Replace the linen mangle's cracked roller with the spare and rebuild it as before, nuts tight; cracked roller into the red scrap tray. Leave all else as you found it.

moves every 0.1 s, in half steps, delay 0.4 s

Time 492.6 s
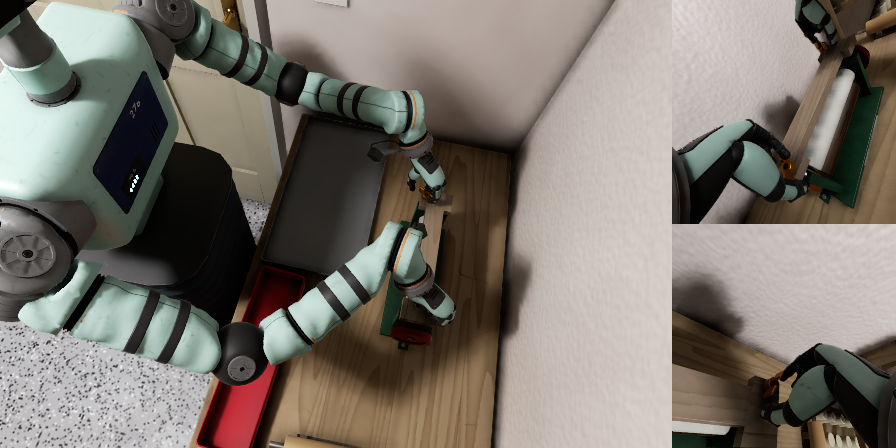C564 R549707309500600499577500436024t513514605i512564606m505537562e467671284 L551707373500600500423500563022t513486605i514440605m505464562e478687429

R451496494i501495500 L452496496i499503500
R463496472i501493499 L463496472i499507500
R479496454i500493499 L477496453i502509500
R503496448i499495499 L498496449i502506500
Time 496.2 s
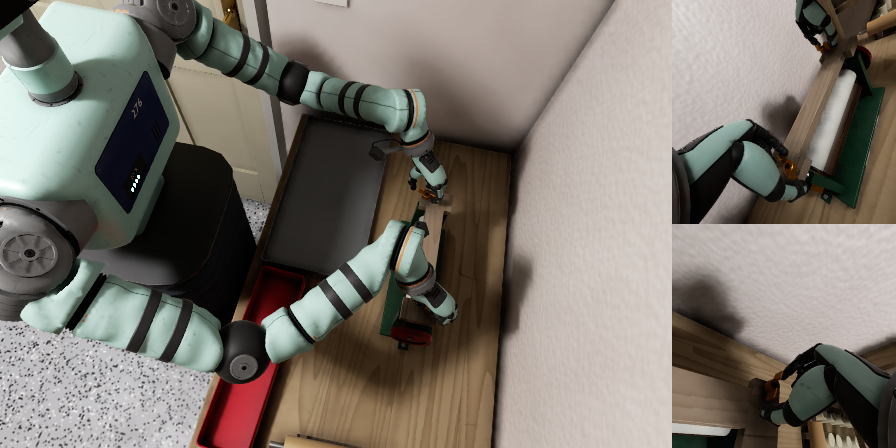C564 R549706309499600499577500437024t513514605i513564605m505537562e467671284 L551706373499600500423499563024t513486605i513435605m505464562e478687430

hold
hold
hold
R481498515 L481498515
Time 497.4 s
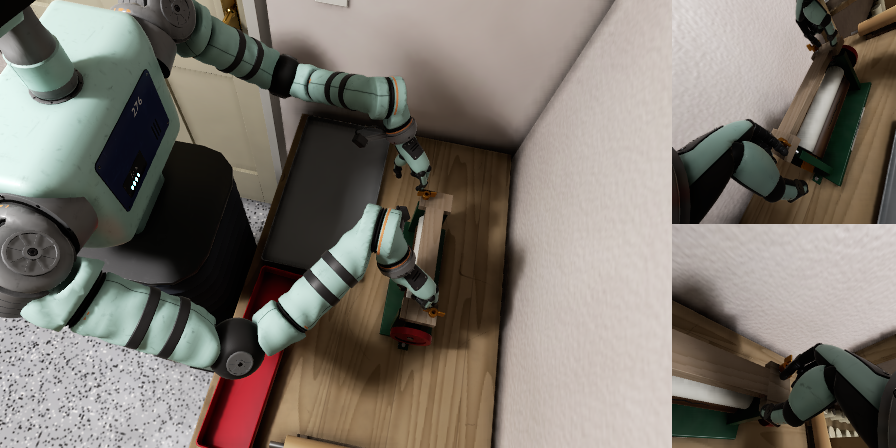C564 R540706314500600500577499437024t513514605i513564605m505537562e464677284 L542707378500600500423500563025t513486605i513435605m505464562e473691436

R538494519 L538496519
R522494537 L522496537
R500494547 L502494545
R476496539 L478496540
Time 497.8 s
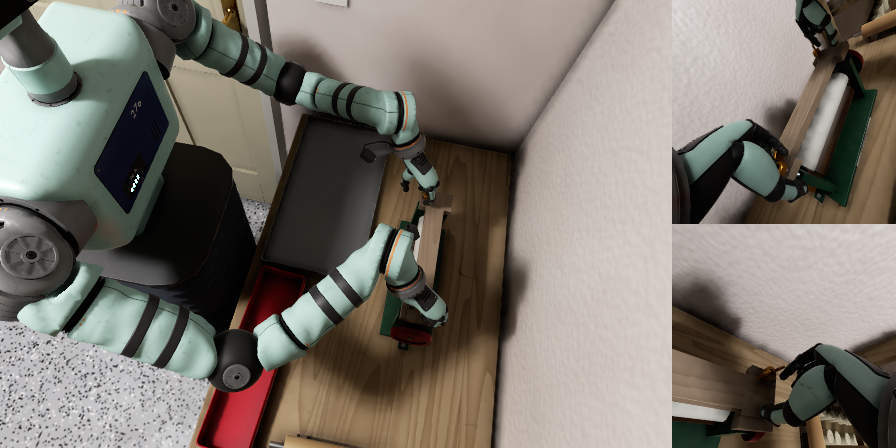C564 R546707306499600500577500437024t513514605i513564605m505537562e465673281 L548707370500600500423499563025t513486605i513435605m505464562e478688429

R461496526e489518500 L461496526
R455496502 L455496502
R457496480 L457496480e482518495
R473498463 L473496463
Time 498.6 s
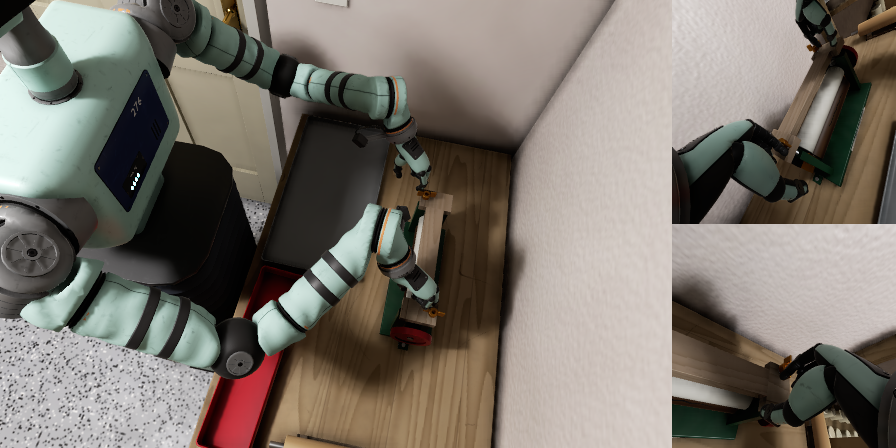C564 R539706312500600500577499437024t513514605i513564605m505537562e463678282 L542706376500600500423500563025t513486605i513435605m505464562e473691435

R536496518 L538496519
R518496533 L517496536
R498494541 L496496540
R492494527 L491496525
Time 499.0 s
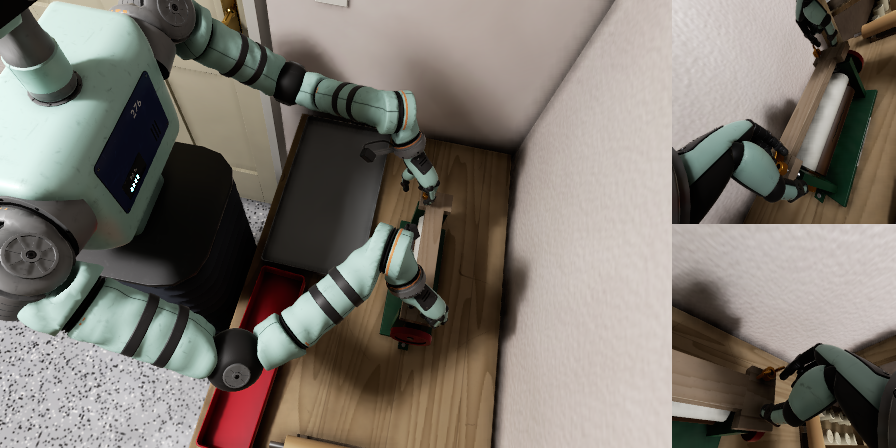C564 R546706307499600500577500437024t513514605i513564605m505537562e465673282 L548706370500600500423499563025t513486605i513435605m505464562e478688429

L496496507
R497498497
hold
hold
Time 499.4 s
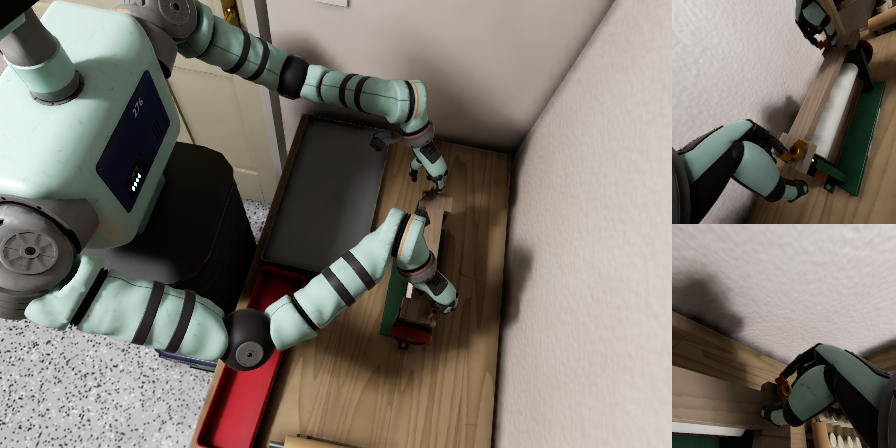C564 R548706314500600499577500437024t513514605i513564605m505537562e468672287 L550706377500600500423500563025t513486605i513435605m505464562e477687433

hold
R499498490500494500500 L500498492500492500500
R502500479500486500500t500503500i500499501 L503500480500484500500t500497500i500502500
R501500475501484499500e495492466 L502500473500480500500
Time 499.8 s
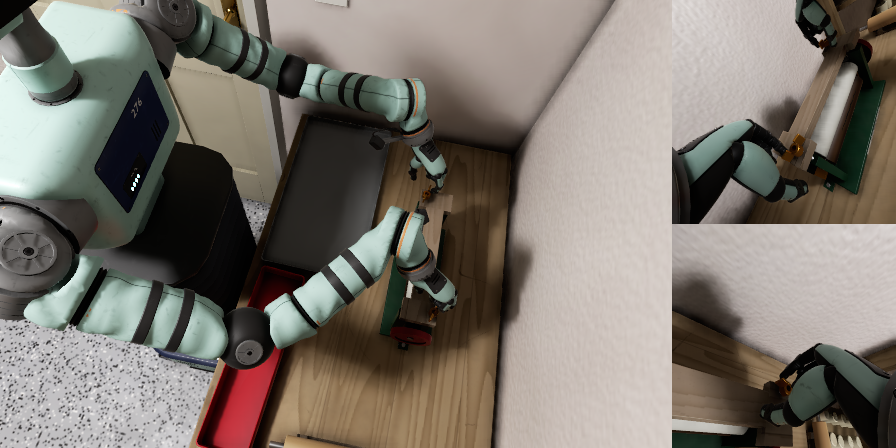C564 R548706313500600499577500437024t513514605i513564605m505537562e468672287 L551706377500600500423500563025t513486605i513435605m505464562e478687433

R498500474501484499500t500507499i500494499m500500498 L498500474500480500500t500492499i500507499m501500498
R499500482500484500500t500501500i500498500m499500500 L498500480501482499500t500499500i500501500m501500500
R500498489500484500500t500505499i500494499m500500499 L500498489500484497500t500495499i500505500m500500499
Rt500499500i500501500m500500501 L500496497499490499500t500501500i500499500m500500501
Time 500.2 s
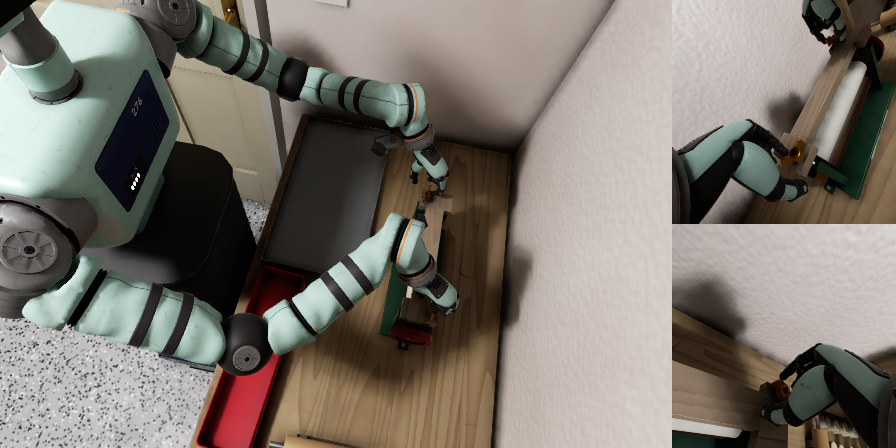C564 R549707311500600499581500442023t513515605i513564605m505537562e467672285 L551707375500600500418500557023t513485605i513436605m505464562e478687431

L497498500500496500500
hold
Rt500501500i500498500 Lt500498500i500502500
Rt500504500i500496500 Lt500496500
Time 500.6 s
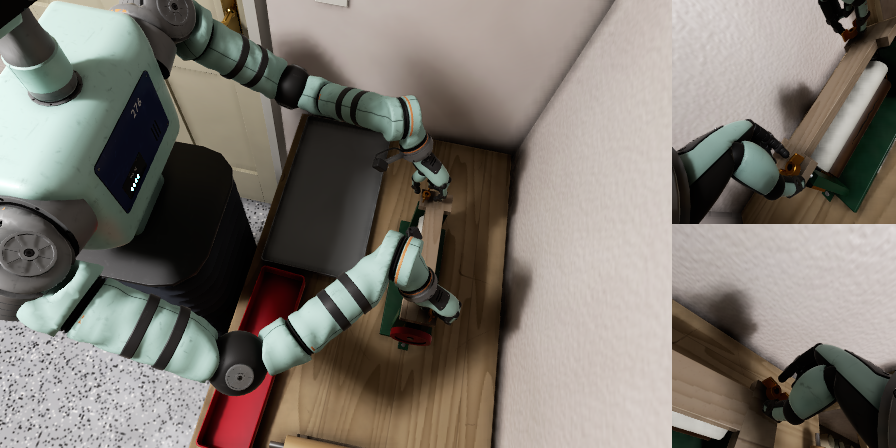C564 R549707307500600500588500452016t513520604i513559605m505536562e466671278 L552707371500600500411500545016t513480604i513440605m505464562e478688426

Li500503500
Rt500504500i500497500 Lt500496500i500503500
Rt500503500i500497500 Lt500497500i500503500
Rt500503500i500497500 Lt500497500i500503500
Rt500503500i500496500 Lt499497500i499503500
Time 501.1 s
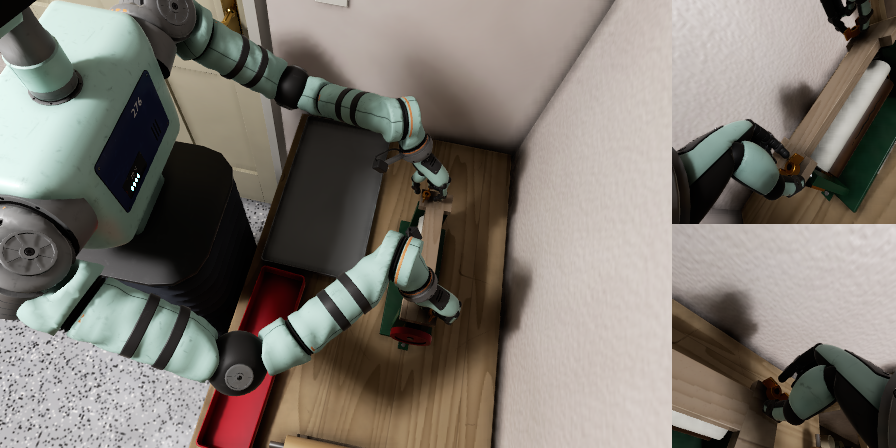C564 R549707307500600500588500452015t513520604i513558605m505536562e466671278 L552708371500600500411500545014t513479604i513441605m505464562e478688426

Rt500503500 Lt499497500i499503500
Rt500503500i500496500 Lt499496500i500503500
Rt500499500i500496500 Lt500501500i501504500
Rt499500500i499500500 Li500504500
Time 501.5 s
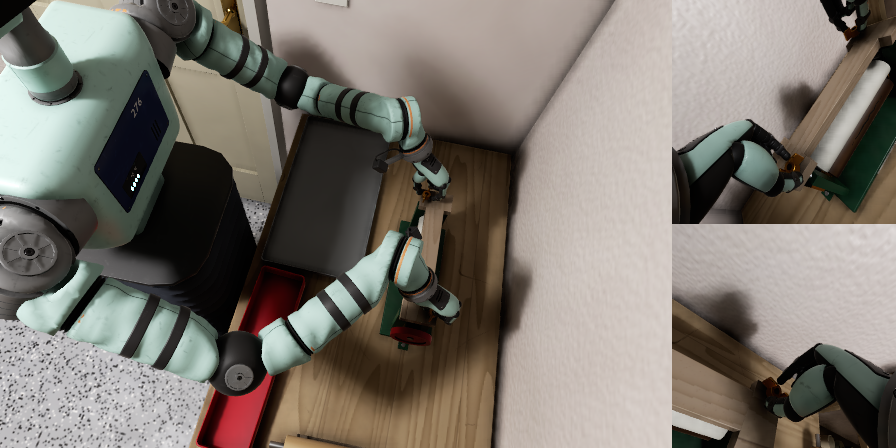C564 R549707307500600500588500452009t513524604i513555605m505536562e466671278 L552708371500600500411500545009t513475604i513444605m505464562e478688426

Rt500506498i500496498m500500499 Lt500496499i500502499
Rt501512497i502491497m500500497 Lt501489497i501505498m500500498
Rt501514496i502489496 Lt502485495i502510496m500500497
Rt501512496m500500497 Lt501486496i502511497
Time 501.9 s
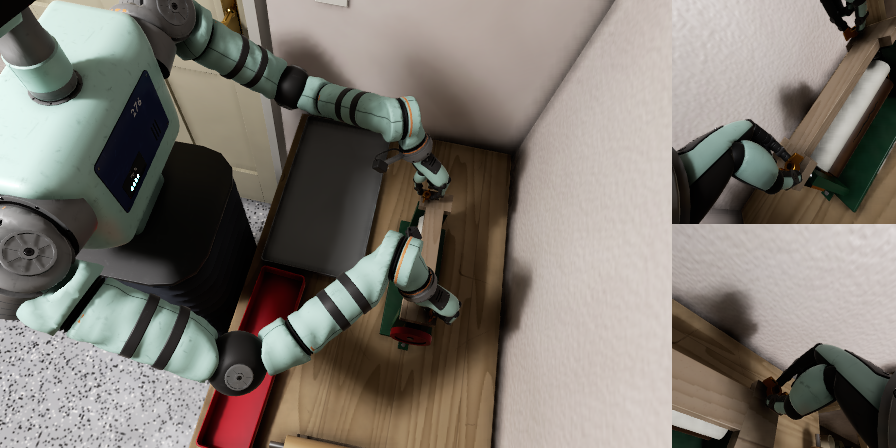C564 R549707307500600500588500452007t513524604i513552605m505536562e466671278 L552707371500600500411500545007t513475605i513447605m505464562e478688426

Rt501512496i501489496m500500497 Lm500500497
Lt501492498i501507498m500500497
Rm500500497 Lt500495499i500504499
Lm500500497
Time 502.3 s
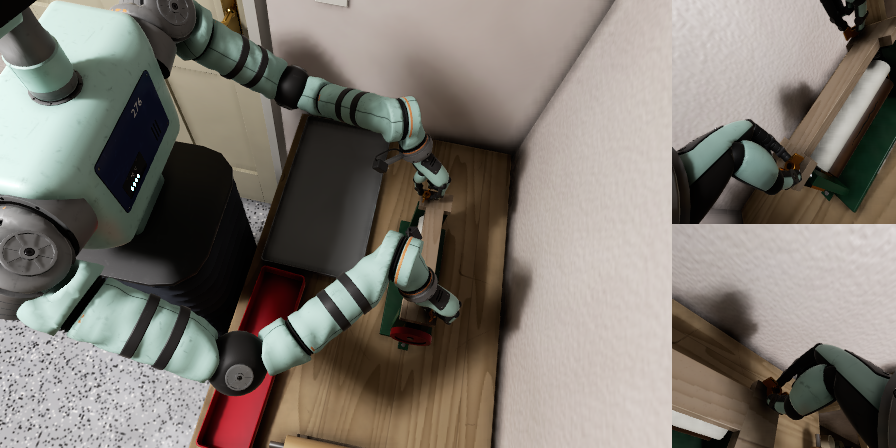C564 R549707307500600500588500452005t513527604i514551605m505537560e466671278 L552708371500600500411500545005t513473604i513448605m506464561e478688426

R497498500500494500500 L499496499500494500500
R497498500500464500500m500500498 L497496500500468500500i500504499
R499498499500434500500 L497496500500440500500
R497498497500422500500 L499496499500426500500
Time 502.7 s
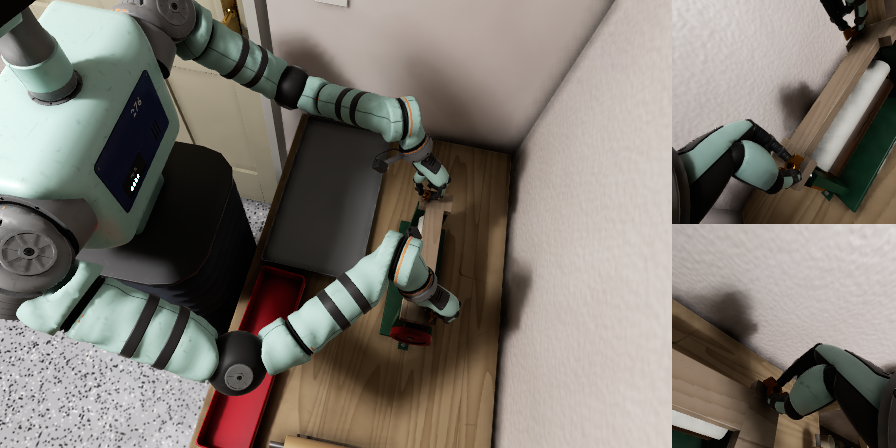C564 R549707307500600500588500452004t513527604i513551605m505537556e466671278 L552707371500600500411500545005t513473604i513448605m506463557e478688426

R497496497501426499500m500501498 L499496499500428500500t501493498i501505498m500499499e500502448
R499492499501454499500 L497492500501456499500t501492498i501506498
R500488500501484501500 L499490501t501491497i501508497m500499498
L499492501t501495499i501504499m500500499
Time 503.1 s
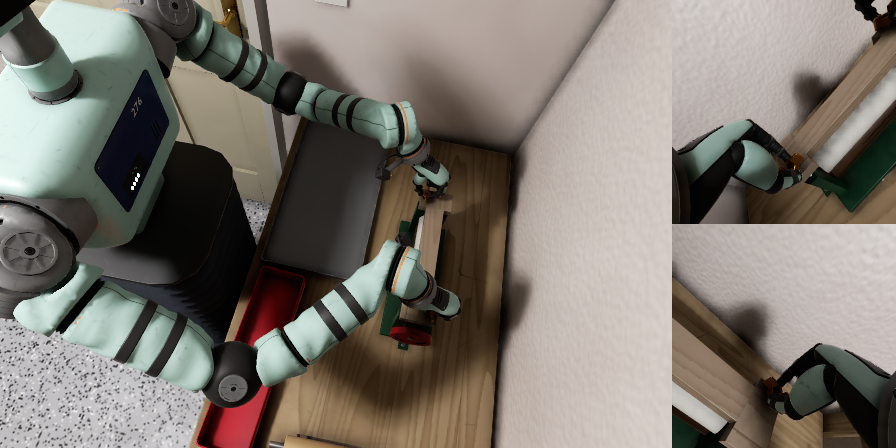C564 R549707307500600499599500484004t513527604i513551605m505537554e463669270 L552707371500600500401500515005t513473605i513447605m506463555e476691418

R499494501500500500500
L497496500500500500500m500500501
L497496500
R494494500 L499494501
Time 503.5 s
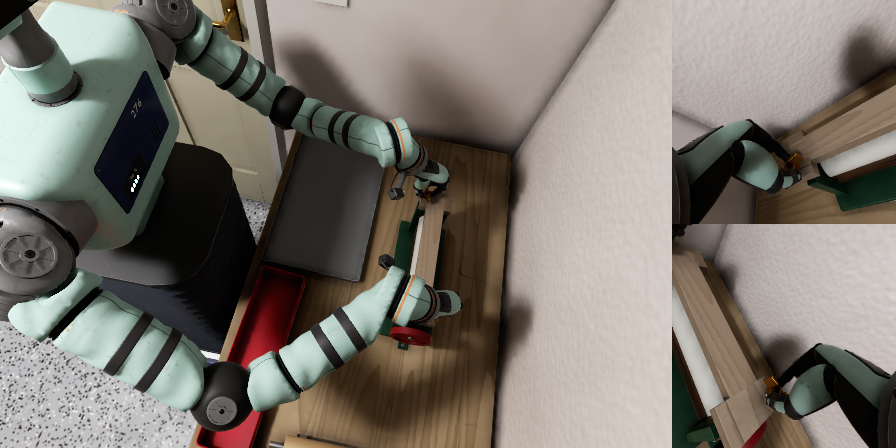C564 R550706307500600500599500512005t513527604i513551605m506538553e462668267 L552707371500600500401500488005t513472604i513447605m506462554e476690414

R494478500 L498484504
R490462501 L497474508e508492503
R466462505500502500500 L495482527500502500500e504498518
R442476508 L493498548e495506535
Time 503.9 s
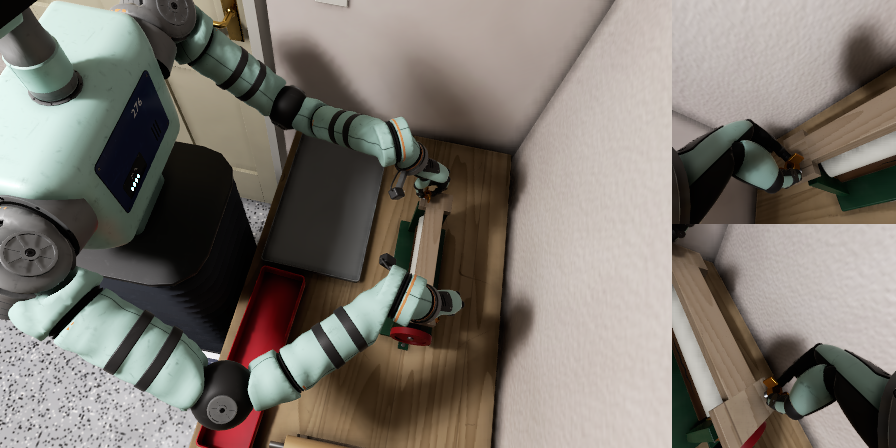C564 R550706307500600500599500512005t513527604i513551605m506538553e462668267 L552706371500600500401500488006t513473605i513447605m506462554e476690414

R421504509500504500500 L491522563500502500500
R408530510500506500500 L492542573500504500500
R408552510500506500500 L492556573500504500500
R416566511500506503500 L494564566500504500500
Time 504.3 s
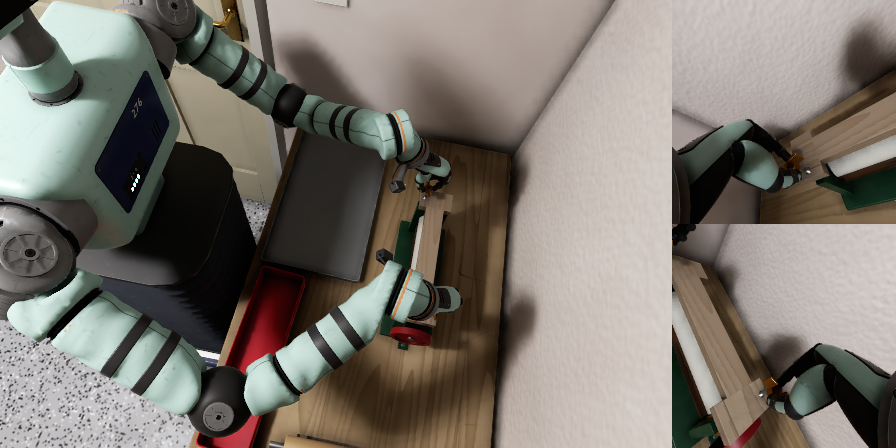C564 R546700307500600500599500512005t513527604i513551605m506538553e461667264 L552703374500600500401500488006t513473605i513447605m506462554e477690416

R429578507500506503500 L496572559500504500500
R443588504 L496578554500504500500
R465596503501504501500e463538508 L495582544500504500500t500494498i500506498
R483600502e476532515 L495584532500504500500
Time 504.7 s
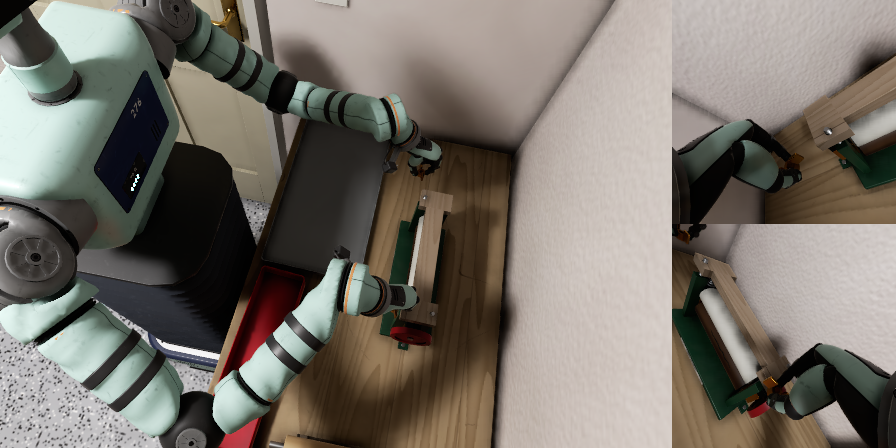C564 R526708309501600500600499507005t513527604i513551605m506538553e447677256 L550714391500600500400500491006t513473605i513447605m506462554e469695432

R493600501e481530521 L497584523500504500500t501493498i501507498
R497594500e487528524 L497578514t501492497i501508498m500500499
R497570500e492520518 L496558507t501490497i502509498
R497544500 L497536500t501489497i502511497
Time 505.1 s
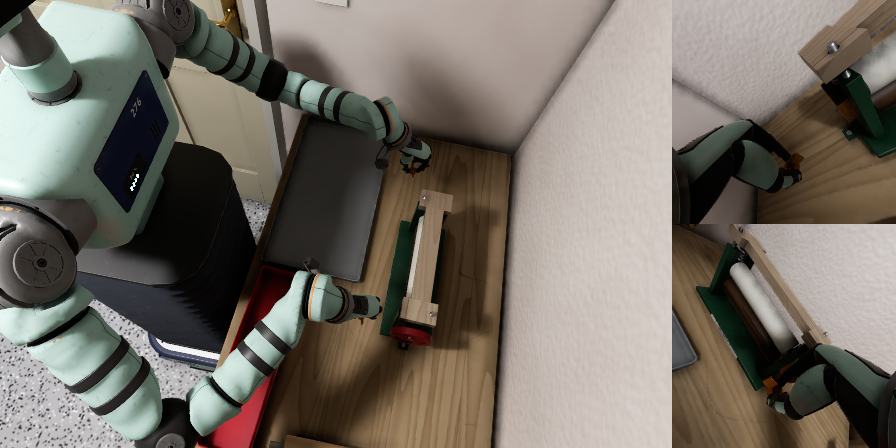C564 R515729310500600500600500504005t513527604i513551605m506538553e438686257 L549732401500600500400500494005t513472604i513447605m506462554e463696440

R499520499499500499500 L499516499t500491497i501510497m500500499
L497502500499502499500t500495499i500505499
L497496500t500496499
R497496500 L499496499500500500500m500500501
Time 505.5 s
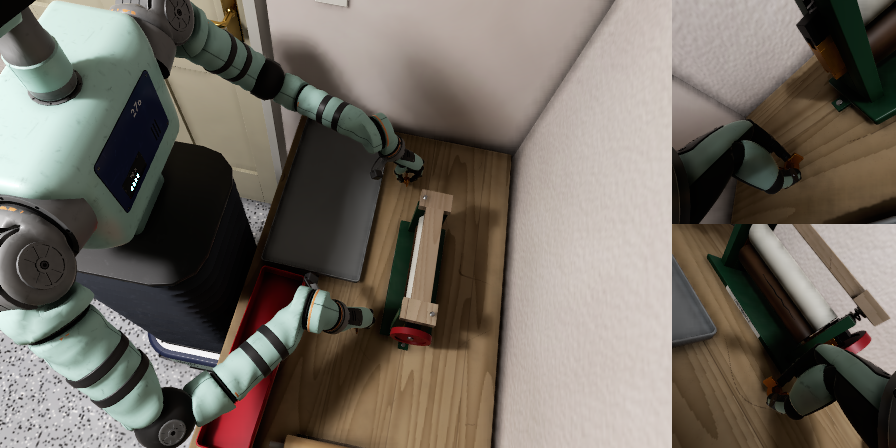C564 R515748311500600500600500504005t513527604i513551605m506538553e436691261 L549748404500600500400500496005t513472604i513447605m506462554e461698440

L499496499
Li501505498
hold
hold
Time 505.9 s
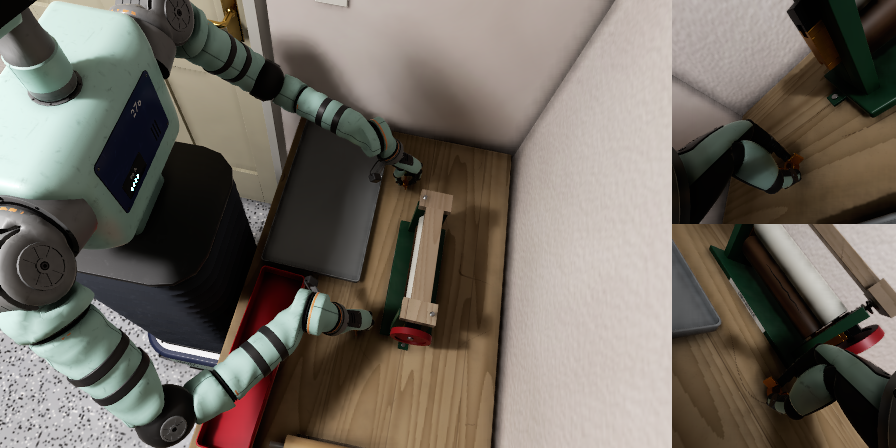C564 R515749310500600500600500504005t513527604i513551605m506538553e436691261 L549750404500600500400500497005t513472604i513447605m506462553e461698440

R499502501 L499500501
R499506501 L499506501
R497508500 L499508499
R499508499 L497506500
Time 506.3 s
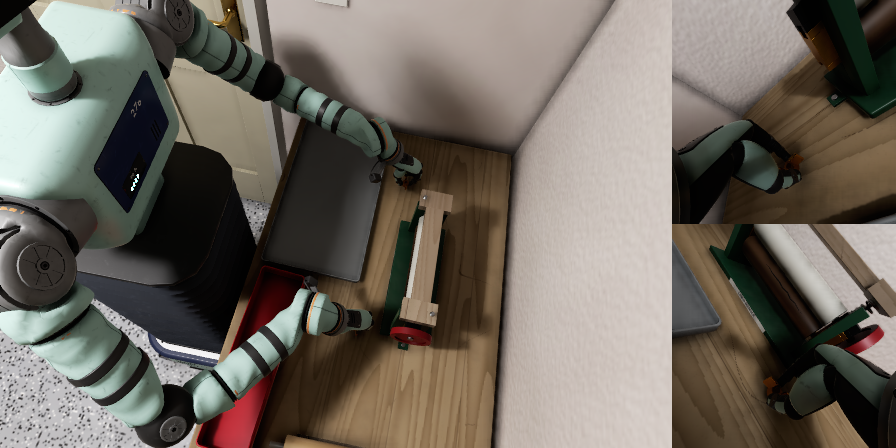C564 R515749310500600500600500504005t513527604i513551605m506538553e436691261 L549750404500600500400500496005t513473604i513447605m506462554e461698440

hold
hold
L500498500
hold
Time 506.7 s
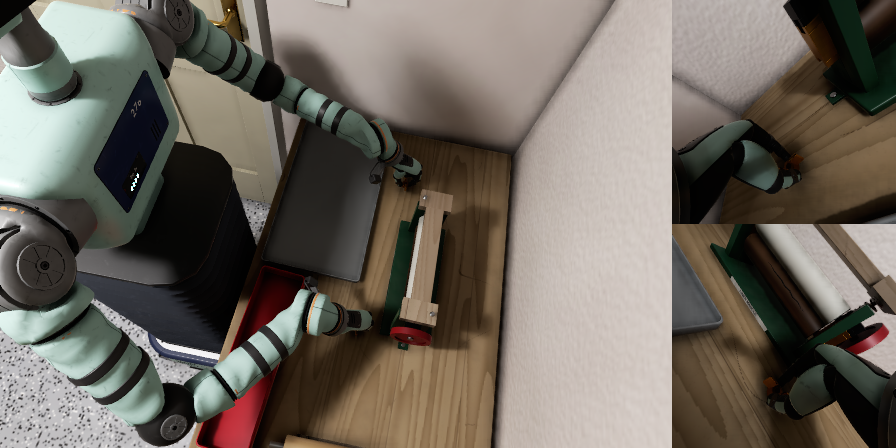C564 R515751310500600500600500504005t513527604i513551605m506538553e436692262 L549752404500600500400500496006t513473604i513447605m506462554e461698439

Rt501509498i501491498 Lt501496499i500503499m500500501
R497498500t500503499i500497499 Lt500499500i500501500m500500501
Rt500499500i500501500 L497496500t500501500i500499500m500500499
Rt500499500 Lt500502500i500499500m500500499
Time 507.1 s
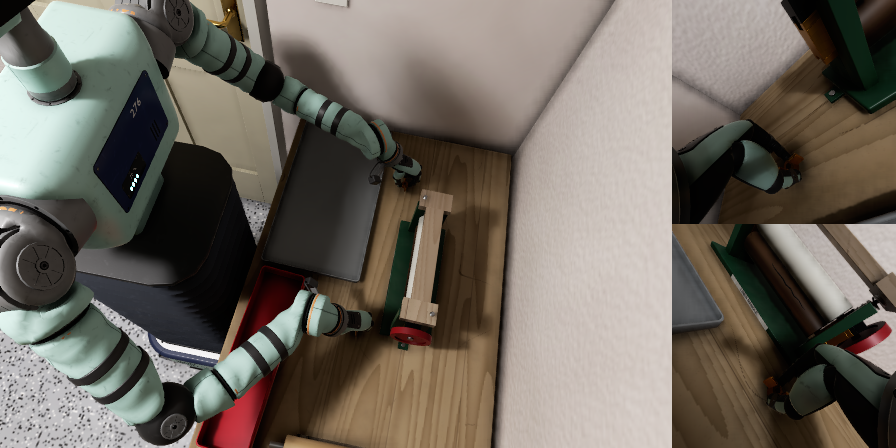C564 R515752310500600500600500504005t513527604i513551605m506538553e436692262 L549752404500600500400500496005t513472604i513447605m506462554e461698439

Rt500498500i500502500 Lt500502500i500498500
Rt500498500i500502500 Lt500503500i500498500
Rt500494500i500506500m500500501 Lt500507500i500494500m500500502
Rm500499505 Lt500507500i500496500m500501505
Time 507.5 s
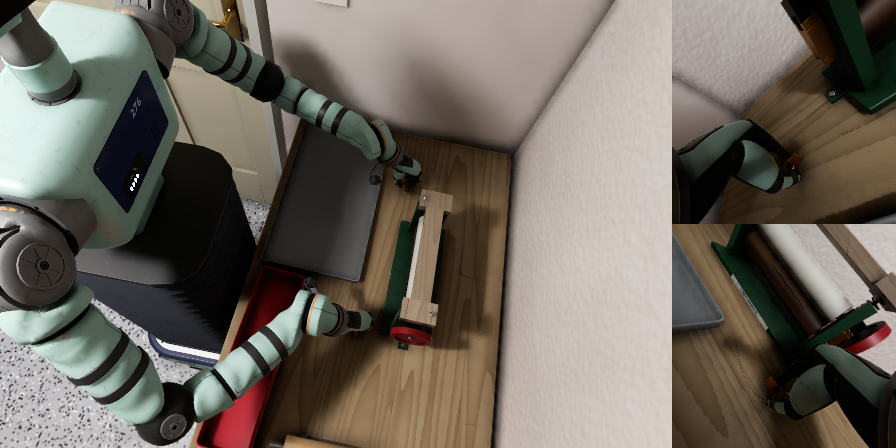C564 R515752310500600500600500504007t513525604i513553605m506538553e436692262 L549752404500600500400500496007t513474605i513446605m506462554e461698439

Ri500505500m500498506 Lm500501506
Rt500498500m500499506 Li500499500m499501506
Rm500500505
hold
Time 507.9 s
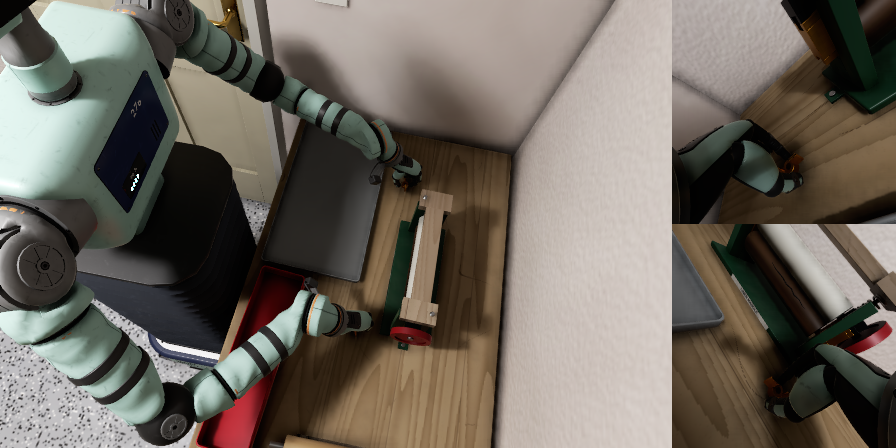C564 R515752310500600500600500504014t513521604i513558605m506537554e436692262 L549752404500600500400500496016t513480605i513441605m506463556e461698439

Le493508484
Rt500499500m500500501 Lm500499501e485518467
L499496499e481522457
Lm500500501e484520460
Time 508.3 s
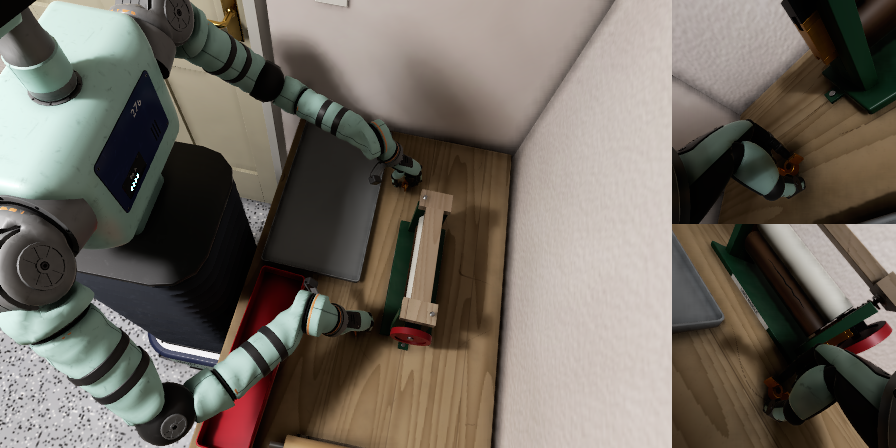C564 R515752310500600500600500504017t512519604i513560605m506536561e436692262 L549752404500600500400500496018t512482604i513440605m505464561e461698440

L497498500
R500496500
hold
hold
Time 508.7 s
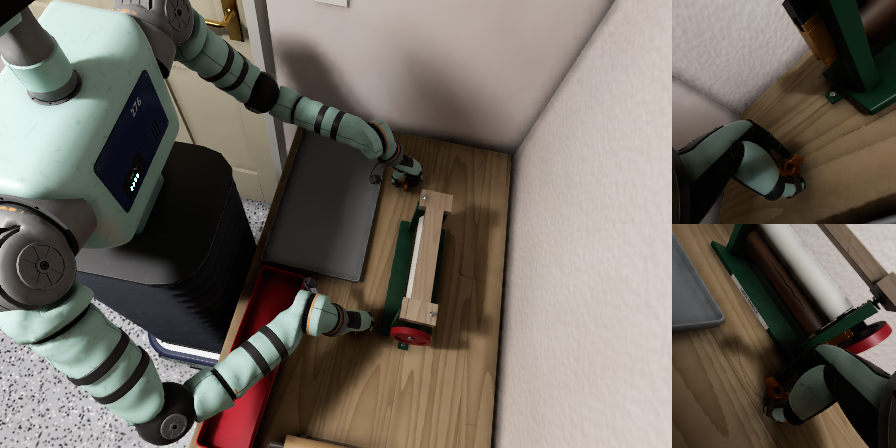C564 R515752310500600500600500504017t512518604i513560605m506536562e436692262 L549752404500600500400500497018t512482604i513440605m505463562e457702432

hold
R497480500 L497482500
R497462500t501496500i500504500 L499466499t500503500i500497500
R497446500t501490500i500510500 L499458496t500509500i500491500
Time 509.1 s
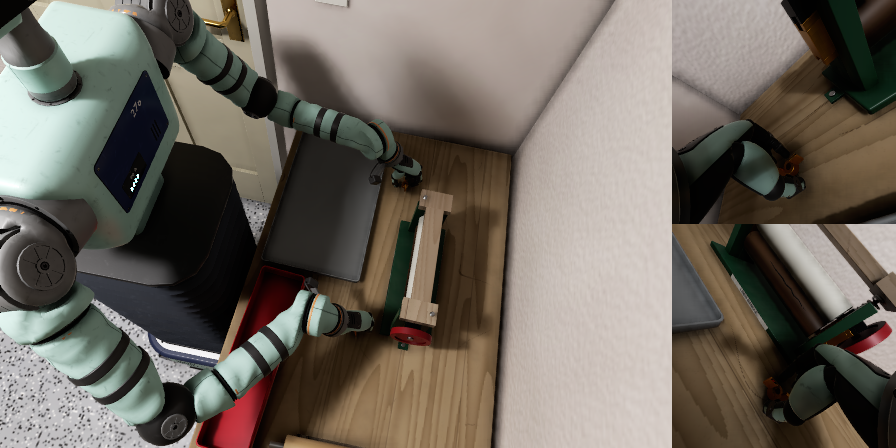C564 R515752310500600500600500504018t512518604i513560605m506536562e436692262 L549752404500600500400500496018t512482605i513440605m505464562e457702431

R499430501t500485500i500514500 L500450489500502500500t500514500i499486500
R499414501t500483500i500517500e515474481 L506440475500506500500t500517500i499483500
R500404500t500483500i500516500e520468478 L511430462500510500500t500518500i500484500
R499400499e520468481 L511424456500512500500i500489500
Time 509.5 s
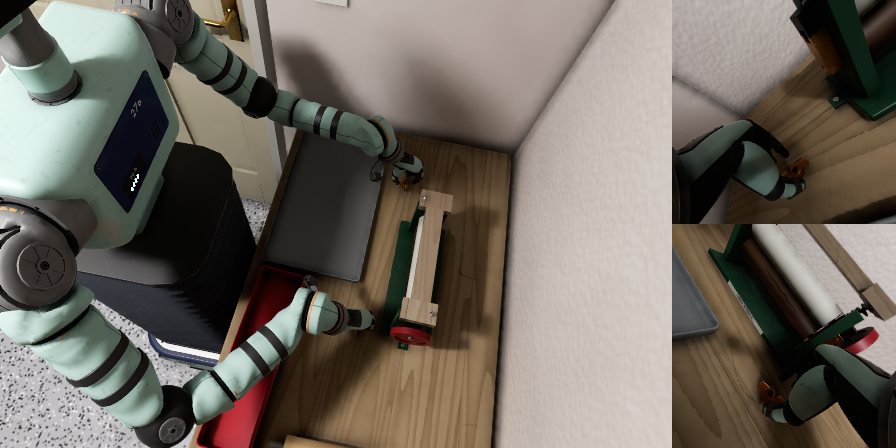C564 R515745310500600500600500504023t513515604i513565605m506536562e436690260 L549746404500600500400500496023t512485605i513436605m505464563e457702431

R500400500500502500500e526468487 L513422452500512500500
R513402499500508500500 L513422449500514500500
R528408495501516501500 L511424451500514500500
R551420493501520501500 L513422449500514500500
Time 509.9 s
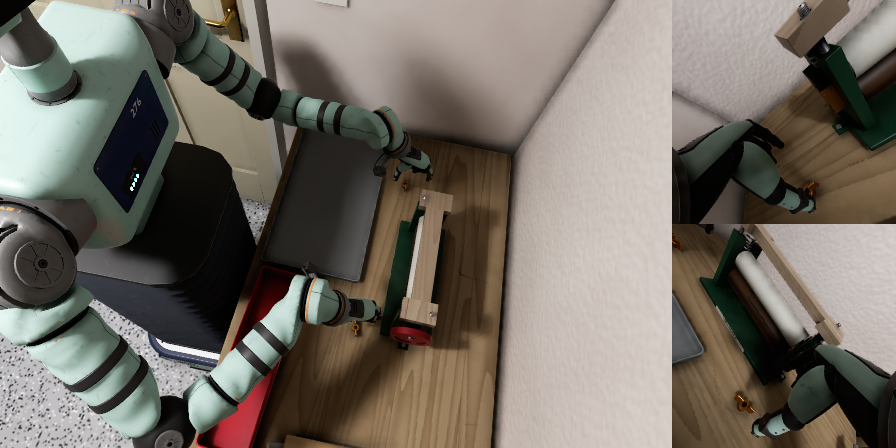C564 R515724310500600500600500504054t513494604i513585605m506536562e439684256 L552732396500600500400500503053t512505604i512416605m505464563e462700428

R570436492500522500500 L513424449500514500500
R581456487499522499500 L513428452500512500500
R584474487500518500500 L513434452499510499500e540464478
R567490489500514500500 L510452461500508500500e536466494
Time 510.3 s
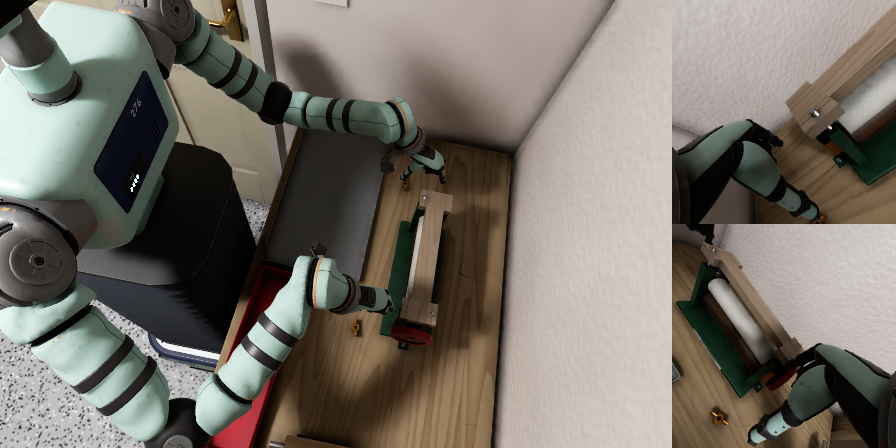C564 R522705309500600500600500493056t513493604i513586605m506536562e449677257 L555715385500600500401500514055t512507604i512416605m505464563e470696421

R545506493499510499500 L503474475500504500500e523476498
R521518496 L499498487
R504522499 L497514497
R497516500 L497512500
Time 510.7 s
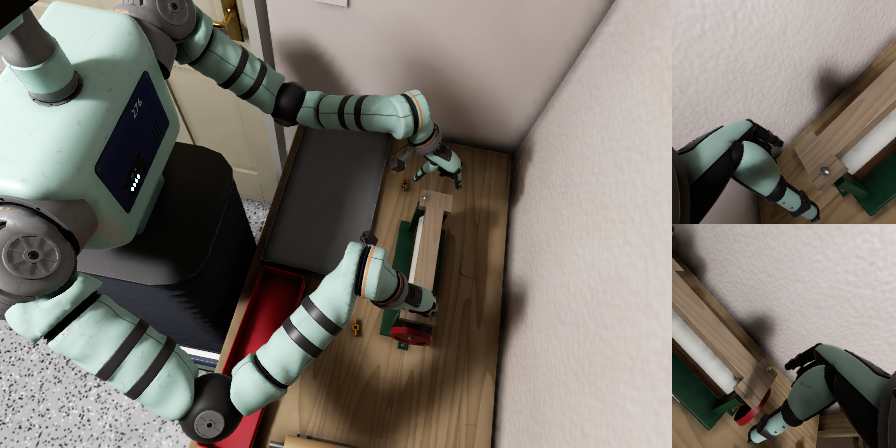C564 R539699306499600500598501479056t513493604i513586605m506536562e460670265 L558702374500600500402500522055t512507604i512416605m505464563e479688416

hold
L499498501
hold
hold
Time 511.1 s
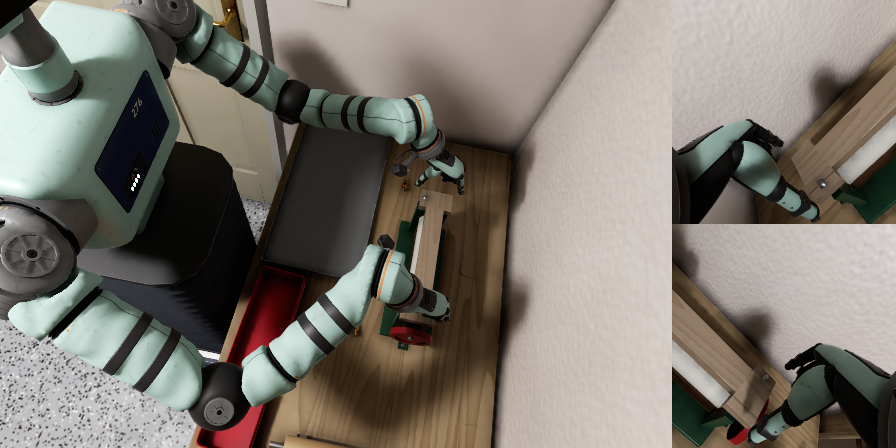C564 R543703306499600500597501477056t513493604i513586605m506536562e460671267 L558703373500600500402500522055t512507604i512416605m505464563e479688416

hold
R497512500 L497510500500502500500
R497528500 L497526500
R499532501501500499500 L499532501
R499530501 L499530501
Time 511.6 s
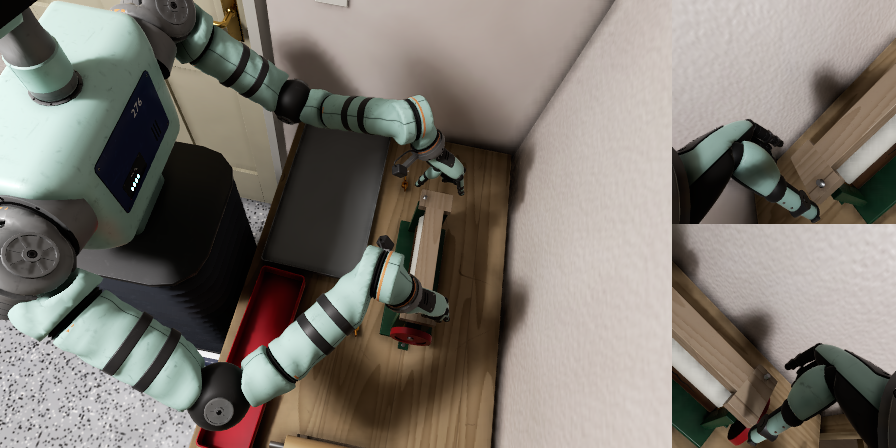C564 R543703306500600500597500477056t513493604i513586605m506536562e460671267 L558704373500600500402500522055t512507604i512416605m505464563e479688416

R497522500 L497520500
R497512500499500499500 L497512500
hold
hold
